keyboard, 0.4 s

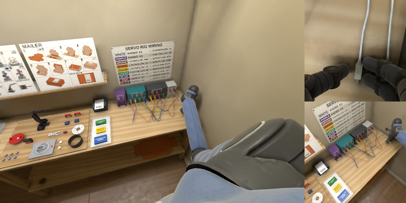R 307 923 776, 0 100 0, 96 0 28, 22, tips 0 -22 176, 15 22 177, -15 23 177. Base. Head -34 45. Camera 944, 0 71 70, 100 0 0

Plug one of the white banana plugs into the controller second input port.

> a1 f1 q2 x8 thumb 0 -5 3 index 0 3 1 middle 0 1 1
